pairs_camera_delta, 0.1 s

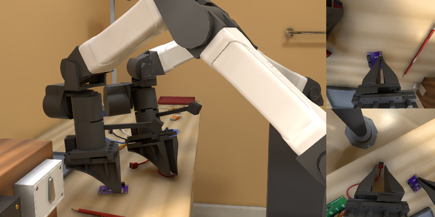R 18 138 795, 17 98 -7, -64 6 -77, 21. L -92 159 719, 6 98 21, 5 21 -98, 5. Camera 322, 0 -98 -21

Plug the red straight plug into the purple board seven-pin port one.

R: position x=+0 y=-1 z=+0 rotation rx=+0.2 ry=+0.3 rz=+0.3 grip=-3 | L: position x=+0 y=+0 z=+0 rotation rx=+0.0 ry=-0.1 rz=+0.0 grip=-5
